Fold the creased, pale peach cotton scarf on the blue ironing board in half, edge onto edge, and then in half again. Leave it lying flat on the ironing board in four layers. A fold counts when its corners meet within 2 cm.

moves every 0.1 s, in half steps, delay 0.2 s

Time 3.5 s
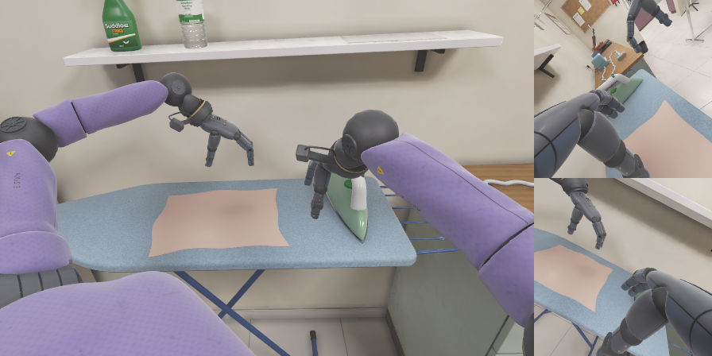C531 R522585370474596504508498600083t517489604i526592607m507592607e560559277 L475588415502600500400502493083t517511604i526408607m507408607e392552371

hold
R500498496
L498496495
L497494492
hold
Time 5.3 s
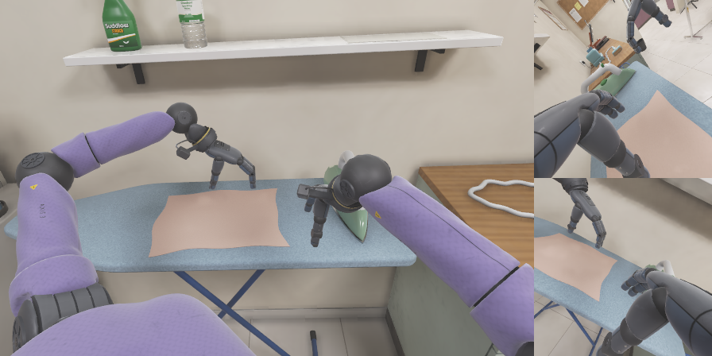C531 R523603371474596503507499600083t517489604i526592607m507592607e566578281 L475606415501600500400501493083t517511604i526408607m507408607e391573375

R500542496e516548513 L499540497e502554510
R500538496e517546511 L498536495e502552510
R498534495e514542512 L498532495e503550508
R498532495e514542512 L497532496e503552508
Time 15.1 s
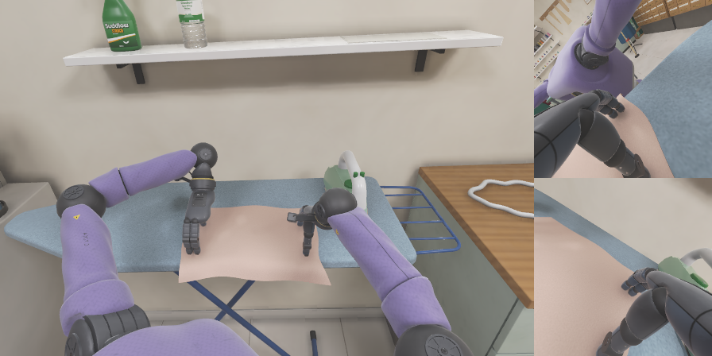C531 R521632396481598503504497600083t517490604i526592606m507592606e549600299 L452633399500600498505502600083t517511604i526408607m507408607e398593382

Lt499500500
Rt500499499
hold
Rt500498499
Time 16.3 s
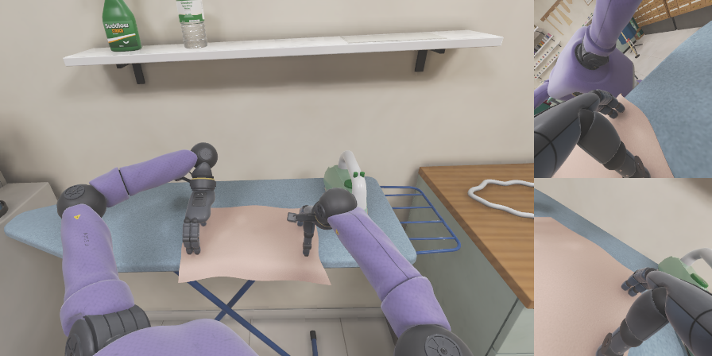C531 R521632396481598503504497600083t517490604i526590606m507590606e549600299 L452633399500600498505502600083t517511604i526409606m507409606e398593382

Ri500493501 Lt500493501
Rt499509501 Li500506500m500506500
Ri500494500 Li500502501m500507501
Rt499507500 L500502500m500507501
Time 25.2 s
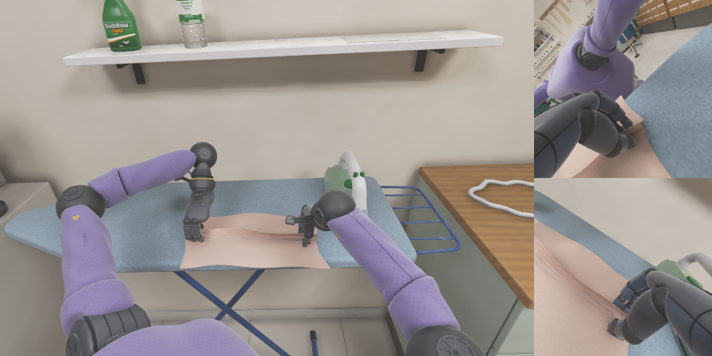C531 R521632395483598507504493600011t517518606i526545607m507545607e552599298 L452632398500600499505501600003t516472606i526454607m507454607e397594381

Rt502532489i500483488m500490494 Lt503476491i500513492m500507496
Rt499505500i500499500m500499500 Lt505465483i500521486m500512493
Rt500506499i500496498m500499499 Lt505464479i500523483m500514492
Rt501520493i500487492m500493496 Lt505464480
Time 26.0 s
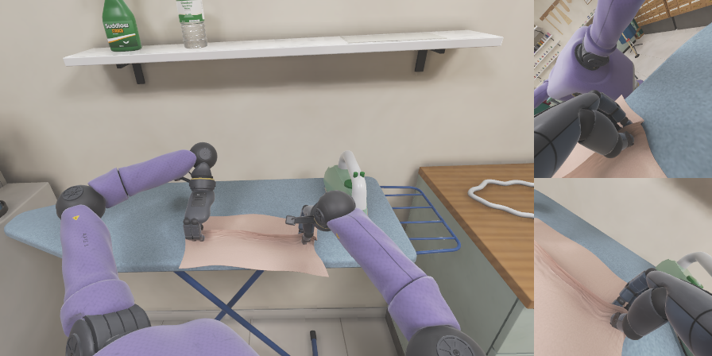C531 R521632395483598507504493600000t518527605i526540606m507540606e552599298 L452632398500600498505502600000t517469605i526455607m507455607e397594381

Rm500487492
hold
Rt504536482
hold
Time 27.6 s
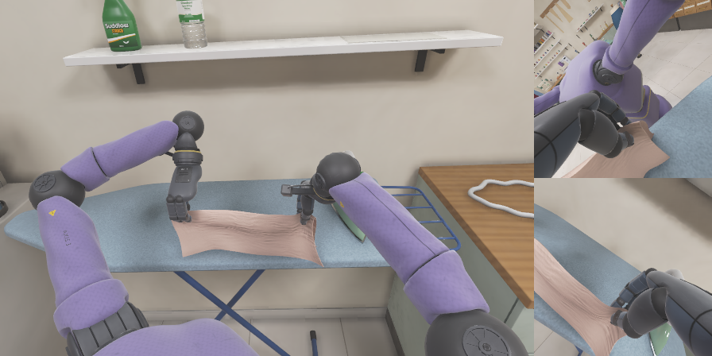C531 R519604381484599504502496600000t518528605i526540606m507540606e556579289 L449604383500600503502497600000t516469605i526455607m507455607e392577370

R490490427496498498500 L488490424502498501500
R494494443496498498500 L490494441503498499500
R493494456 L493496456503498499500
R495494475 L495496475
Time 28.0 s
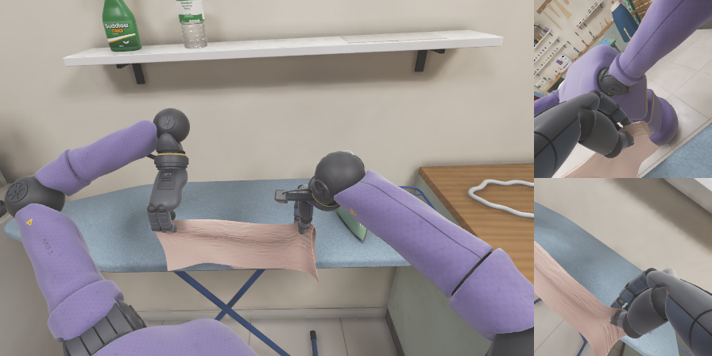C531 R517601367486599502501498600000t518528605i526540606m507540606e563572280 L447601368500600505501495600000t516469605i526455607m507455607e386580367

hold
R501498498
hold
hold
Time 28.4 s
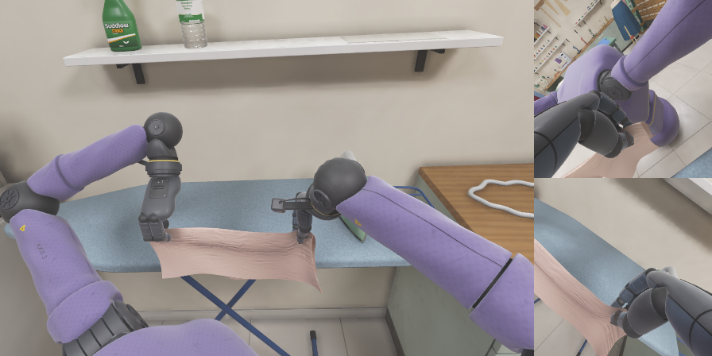C531 R516600363486599501501499600000t518528605i526540606m507540606e564571279 L446601364500600505501495600000t516469605i526455607m507455607e385581366

hold
hold
hold
hold
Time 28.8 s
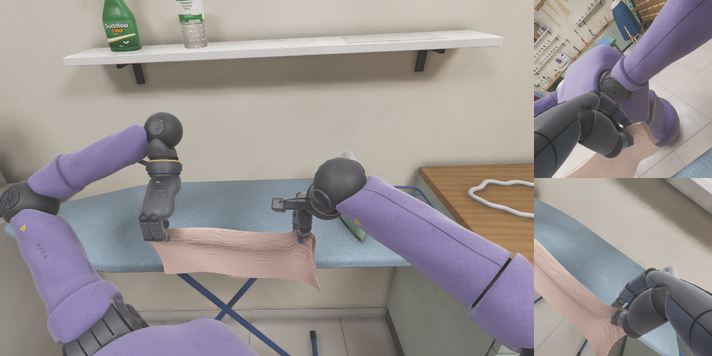C531 R516600363486599501501499600000t518528605i526540606m507540606e564571279 L446601364500600505501495600000t516469605i526455607m507455607e385581366

hold
L500498496
hold
hold
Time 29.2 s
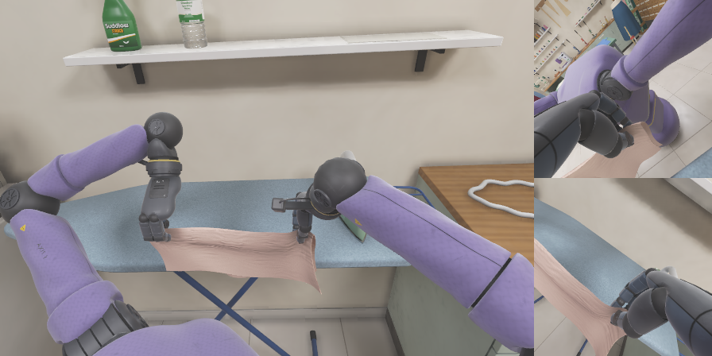C531 R516600363486599501501499600000t518528605i526540606m507540606e564571279 L446601364500600505501495600000t516469605i526455607m507455607e385581366

hold
hold
hold
hold
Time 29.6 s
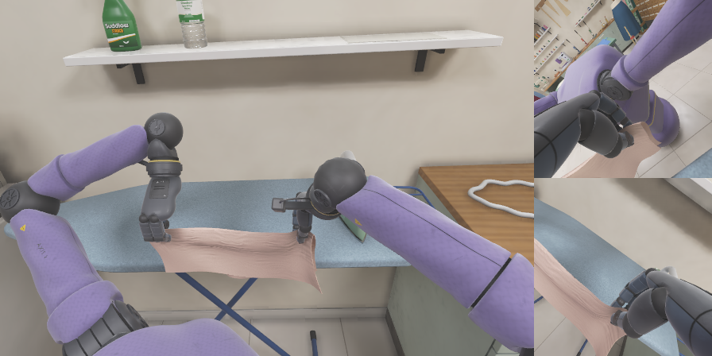C531 R516600363486599501501499600000t518528605i526540606m507540606e564571279 L446601364500600505501495600000t516469605i526455607m507455607e385581366

hold
hold
hold
hold
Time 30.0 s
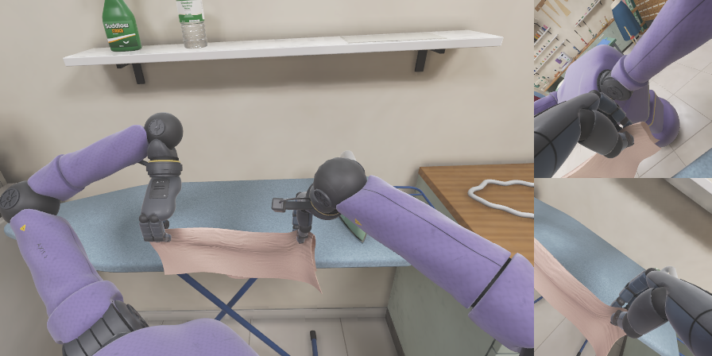C531 R516601363486599501501499600000t518528605i526540606m507540606e564571279 L446601364500600505501495600000t516469605i526455607m507455607e385581366

hold
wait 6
R501526512 L500528509
R501556530 L500558522
R500564547 L499566540
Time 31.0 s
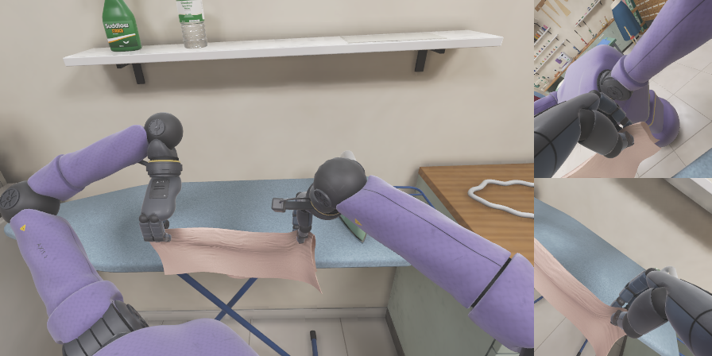C531 R516601364486599501501499600000t518528605i526540606m507540606e564572280 L446601364500600505501495600000t516469605i526455607m507455607e385583367

R499554554 L498554551
R500548556 L498546555
R500546561503500499500 L498546560500500500500
R499544563504500500500 L498544560497500501500
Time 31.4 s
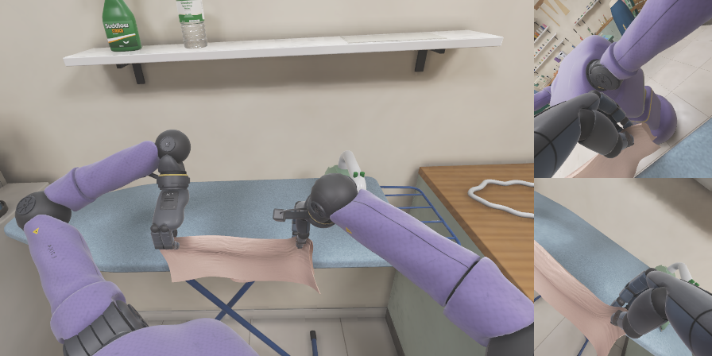C531 R516614374486599501501500600000t518528605i526540606m507540606e560581288 L446615374500600505501495600000t516469605i526455607m507455607e385592372

R500544561506500501500 L498542560497500501500
R501540555507500499500 L499536554497500501500
R500532547507500499500 L499532549
R500522536506500501500 L500524538498500499500
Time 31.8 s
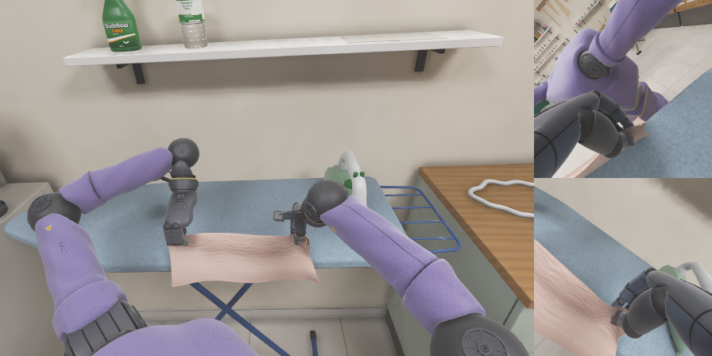C531 R516625388486599503500497600000t518528605i526540606m507540606e552590296 L446625387500600502501498600000t516470605i526455607m507455607e389593375

R501518525506500501500 L500516527498500499500
R501508512 L499506511
L500500500500500500500
hold
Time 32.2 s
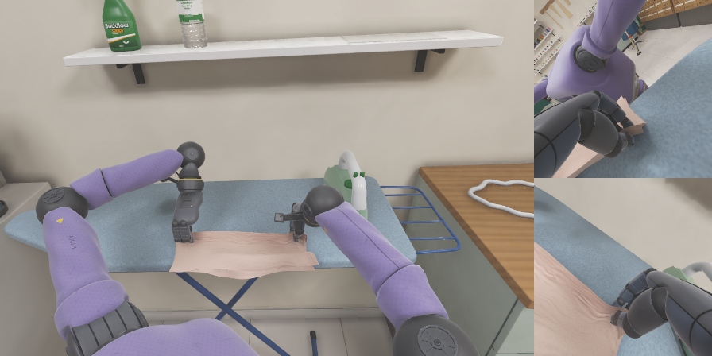C531 R516630396486599507500493600000t518528605i526540607m507540606e546595299 L446631395500600500501500600000t516470605i526455606m507455607e391591377

L499496497
hold
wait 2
R499494493 L498492495
R499476484 L499476484
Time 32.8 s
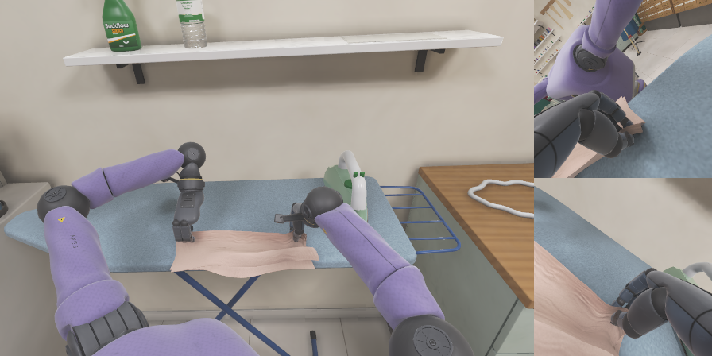C531 R516630396486599507500493600000t518528605i526540607m507540606e547595299 L446631396500600500501500600000t516470605i526455606m507455607e392591377

R501458471 L499458470503500499500
R501454460 L499452459e491486486
R500460453 L497460453502500501500
R501470446 L498472447502500501500
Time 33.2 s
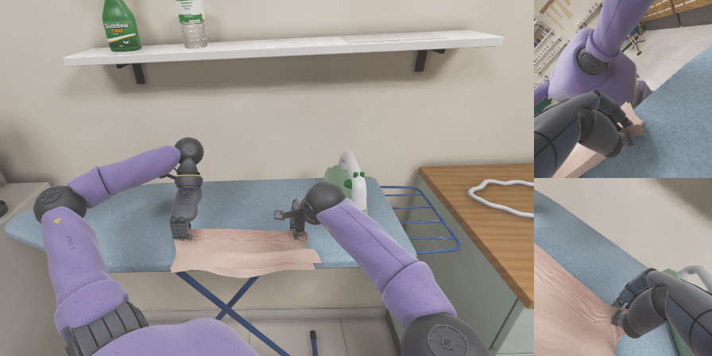C531 R516623390486599507500493600000t518528605i526540606m507540606e551590296 L446623390500600502501498600000t516470605i526455607m507455607e390590375

R500478444e538466470 L499480445503500499500
R500488453e527474478 L499488454
R500494469e518490487 L499494468502500501500
R501500485 L499498484
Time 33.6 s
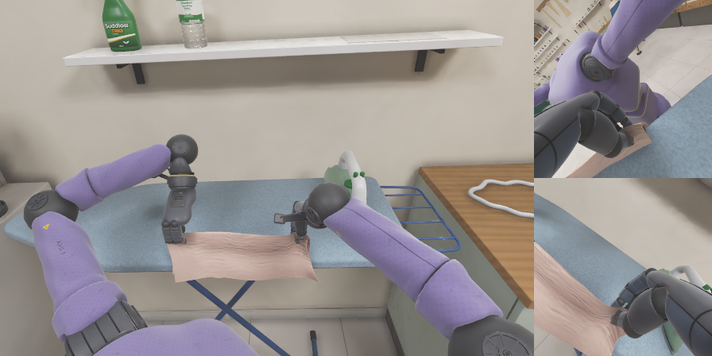C531 R516619380486599508500492600000t518528605i526540606m507540606e559583289 L446620380500600503501497600000t516470605i526455607m507455607e386591373

L499498493
hold
hold
R500498496
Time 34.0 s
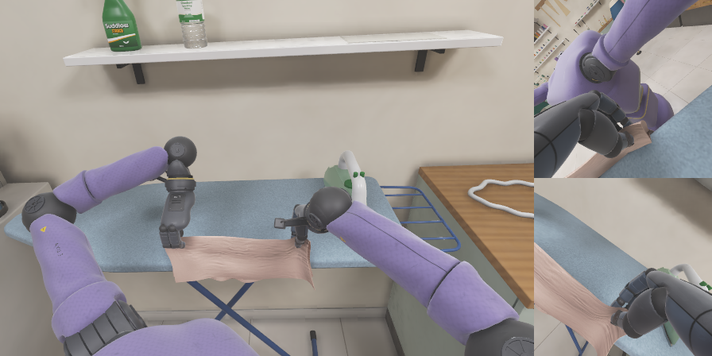C531 R516619380485599507500493600000t518528605i526540606m507540606e561582288 L446620379499600504501496600000t516470605i526455607m507455607e386592373

hold
hold
hold
hold
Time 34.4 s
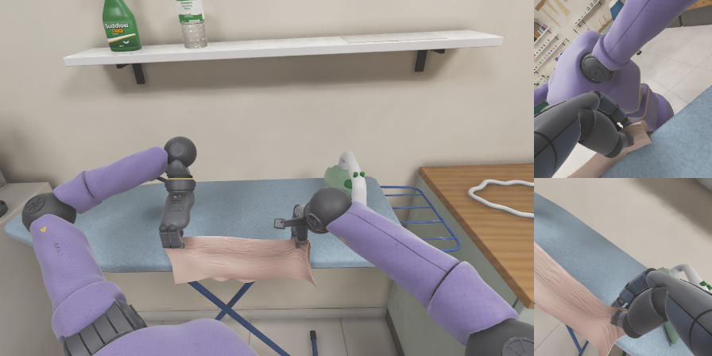C531 R516619380485599507500493600000t518528605i526540606m507540606e561582288 L446620379499600504501496600000t516470605i526455607m507455607e386592373

hold
hold
hold
hold
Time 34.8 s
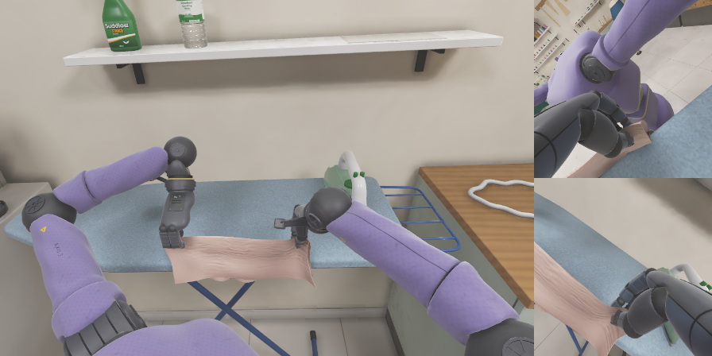C531 R516619380485599507500493600000t518528605i526540606m507540606e561582288 L446620379499600504501496600000t516470605i526455607m507455607e386592373

hold
R500510504 L498512504
R499524515498500499500 L499524515498500499500
R500524527 L500524527
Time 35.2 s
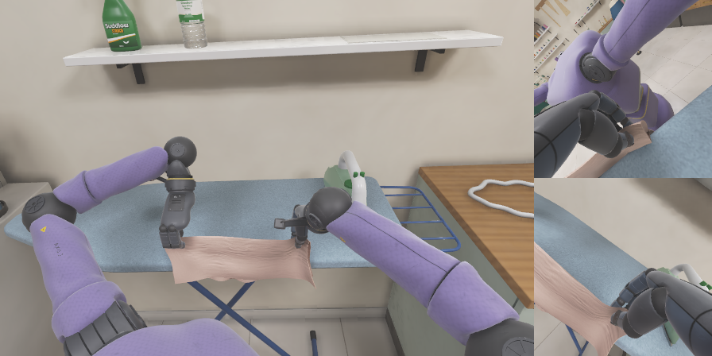C531 R516621381486599507500493600000t518528605i526540606m507540606e560583289 L446622380500600503501497600000t516470605i526455607m507455607e386593373

R500514534498500499500 L498514535
R500512536 L500512536500500500500
R500514536 L500514536
R500516531500500500500 L498516530497500501500
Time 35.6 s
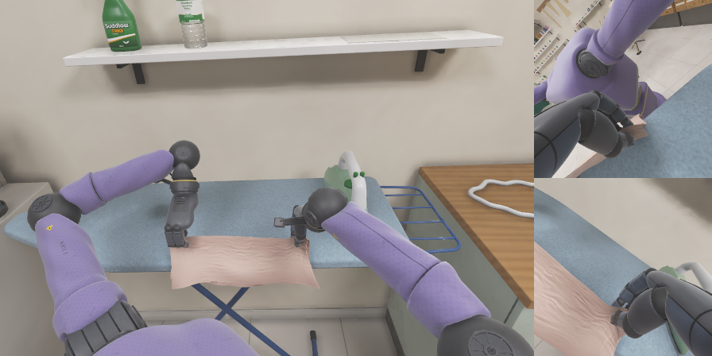C531 R516625387486599506500494600000t518528605i526540606m507540606e554588294 L446626387500600502501498600000t516470605i526455607m507455607e388593374

R499518524497500501500 L499516524
R501516516 L499514515
R500510509 L500510509500500500500
R501504503 L500504504
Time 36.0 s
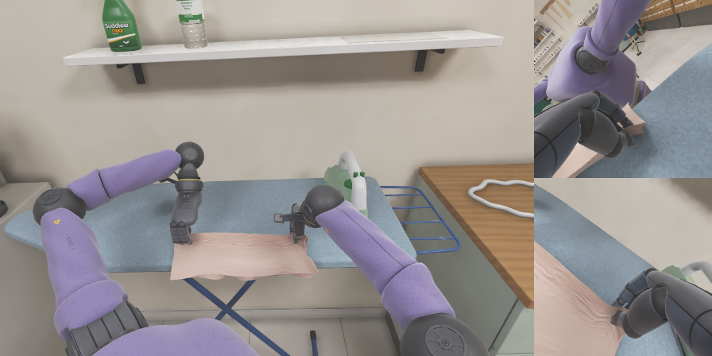C531 R516629394486599504500496600000t518528605i526540607m507540606e548593298 L446630393499600501501499600000t516470605i526455606m507455607e390591376

hold
hold
hold
hold
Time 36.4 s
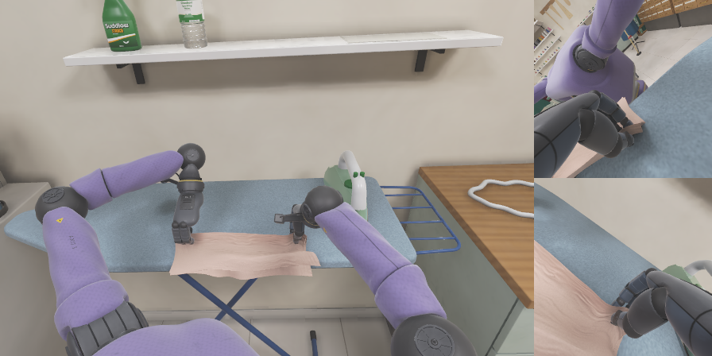C531 R516630394486599504500496600000t518528605i526540607m507540606e547594299 L446631394499600500501500600000t516470605i526455606m507455607e391591376

hold
hold
hold
hold
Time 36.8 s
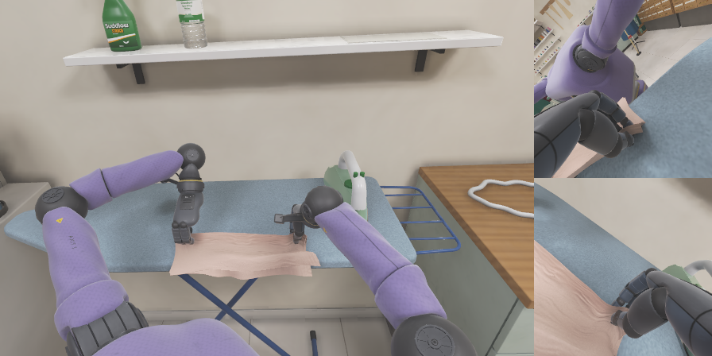C531 R516630394486599504500496600000t518528605i526540607m507540606e547594299 L446631394499600500501500600000t516470605i526455606m507455607e391591376

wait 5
Rt504533483i500479484m500488493 Lt505466482i500522485m500512493
Rt501515496i500498497m500506501 Lt502485496i500504497m500496501
Rt499481503i500531504m500535504 Lt500521503i500472503m500474504
Rt499462500i500549500m500546501 Lt500541499i500459501m500454500
Rt500458498i500545498m500541499 Lt500544498i500462500m500458499
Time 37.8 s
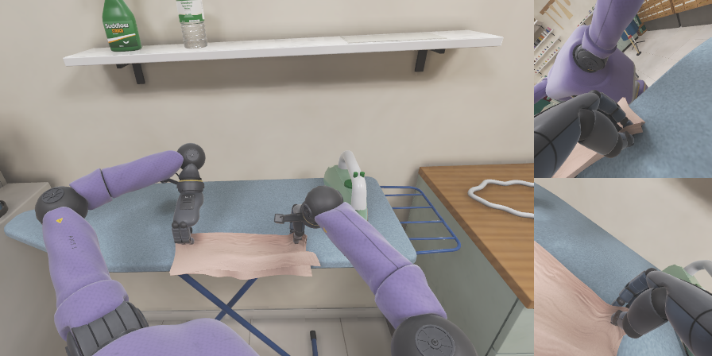C531 R516630394486599504500496600002t517530605i526548608m507548608e547594299 L446631394500600500501500600004t517469606i526450608m507450608e391591376

Rm500522497 Lt501528496i500474497m500475497
Rt500489497i500511497m500511497 Lm500489497
Lt500503499
hold
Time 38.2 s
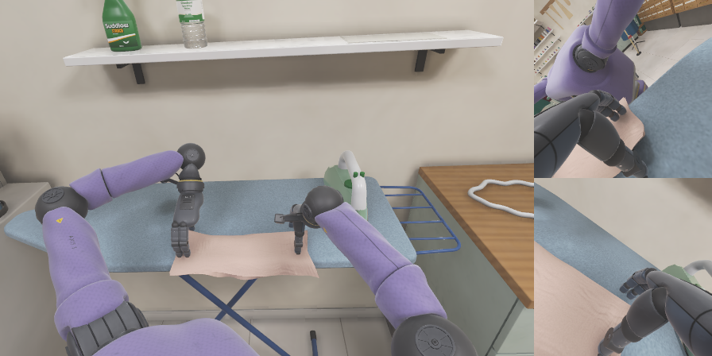C531 R516630395486599504500496600083t517490605i526589607m507589607e547594299 L446631394499600500501500600083t517510605i526411608m507411608e391591376

hold
hold
hold
hold
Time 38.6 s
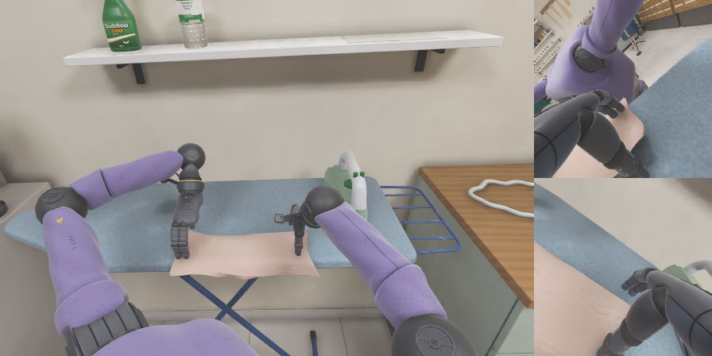C531 R516630394486599504500496600083t517489604i526592606m507592606e547594299 L446631394500600500501500600083t517511604i526408607m507408607e391591376

hold
hold
hold
hold
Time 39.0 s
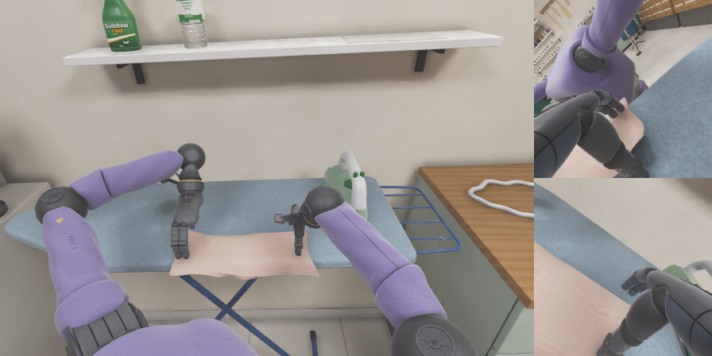C531 R516630394486599504500496600083t517489604i526592606m507592606e547594299 L446631394500600500501500600083t517511604i526408607m507408607e391591376

hold
R498484495 L498486495
R499446488505500498500 L498454495
R500414478509500496500 L502424492503500499500
R509404462512500495500 L513414484516500499500
R515418449512498495500 L526426475527500500500
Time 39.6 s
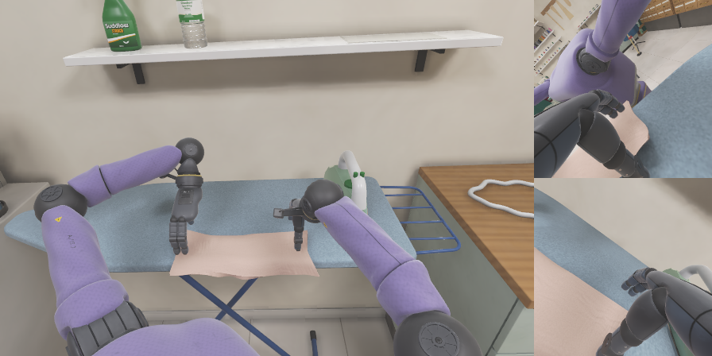C531 R516618392488599508500492600083t517489604i526592606m507592606e548589296 L447620393500600502501498600083t517511604i526408607m507408607e392587375

R526450432512498495500 L542450466531500500500
R532478420511498497500 L555472459531500500500
R540494410511500497500 L565486453534500500500
R541504407511500497500 L570494448537500499500e535438475
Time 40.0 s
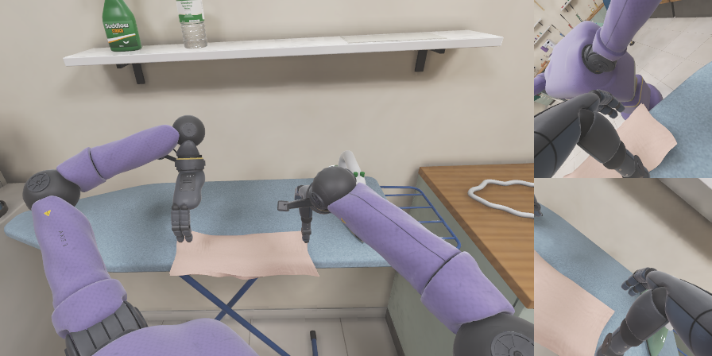C531 R521609380491598516499484599083t517489604i526592606m507592606e563578285 L455611388500597522501478597083t517511604i526408607m507408607e394576371

R547516409511498497500e574488421 L572498447537500499500e544432471
R555528420512498495500 L572498447537500499500e552434473
R560544441512500495500 L571502449537500499500e560446484
R562560462511500497500 L571506449537500499500e567458492
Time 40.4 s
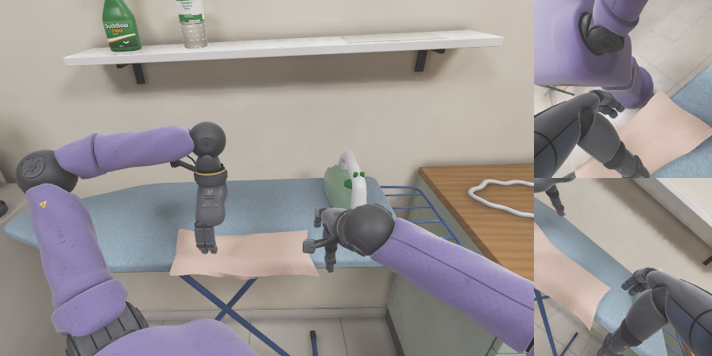C531 R532612362494597525498475597083t517489604i526592606m507592606e579575268 L470611378500588548501452588083t517511604i526408607m507408607e403562365

R560564479509498496500 L561516455537500499500e567470501
R555558490509498496500 L548526464537500499500e563480505
R539544493512500495500 L525532477537500499500e549486505
R530534495511500497500 L510532489534500500500e538492504
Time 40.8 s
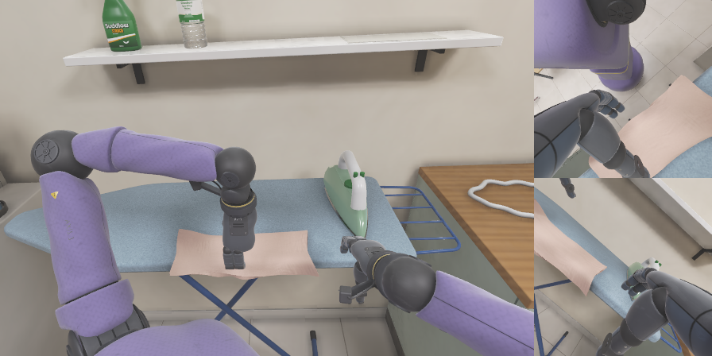C531 R545627357497594533496467594083t517489604i526592606m507592606e589583259 L484615369500569573501427569083t517511604i526408607m507408607e416555363

R515518497508500497500 L500520496521500499500e521496502
L498506499507500499500e510500503
Le504502505
L498496499500500500500
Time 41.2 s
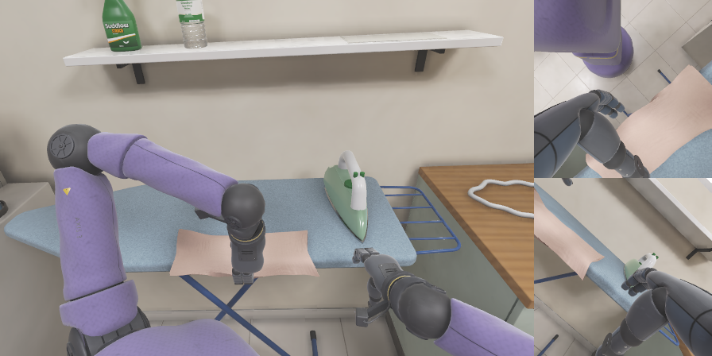C531 R548630356498593538496462592083t517489604i526592606m507592606e593588257 L485619369500559581500419559083t517511604i526408607m507408607e420553363

hold
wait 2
R497498501 L498498499
hold
hold
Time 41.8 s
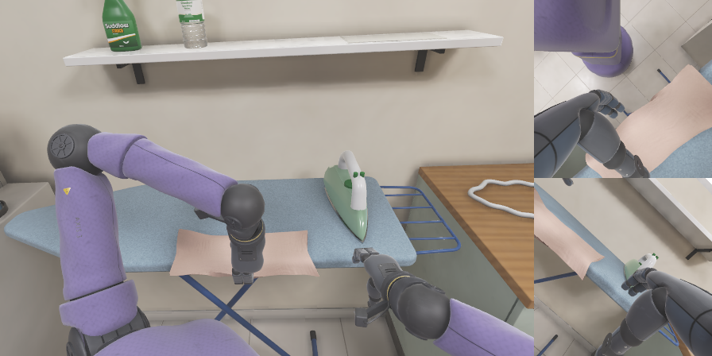C531 R548630357498593538496462592083t517489604i526592606m507592606e592588257 L485619369500559581501419559083t517511604i526408607m507408607e420553364

hold
L497522496e510518525
L495546497e516536547
L494556503e519542550
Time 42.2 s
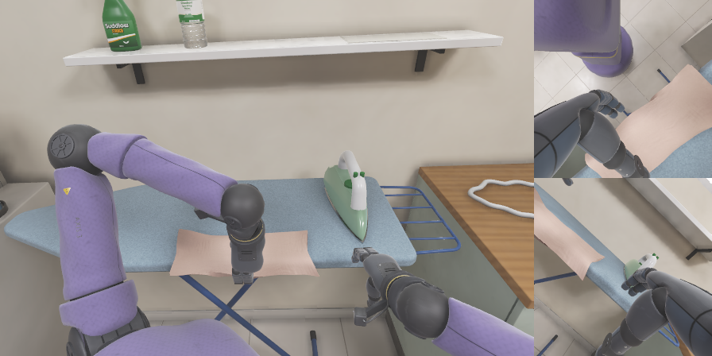C531 R548630357498593538496462592083t517489604i526592606m507592606e592588258 L484620369500559581501419559083t517511604i526408607m507408607e421555365

L495554509e517530536
R499496497 L498550517e515524528
L498544526
L498532535
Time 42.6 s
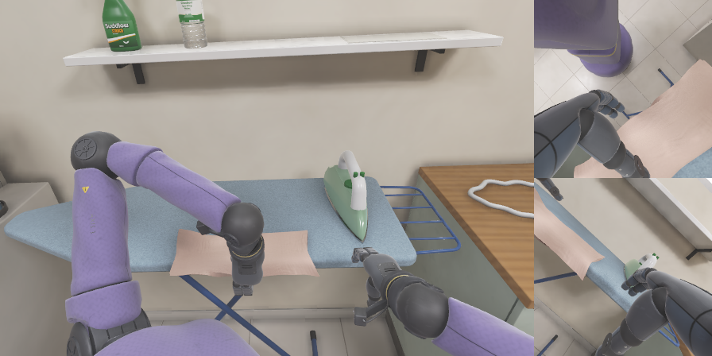C531 R548630357498593538496462592083t517489604i526592606m507592606e592588258 L484633371500559581501419559083t517511604i526408607m507408607e424562373

L499518538
L500506531
L500500522
L499496511
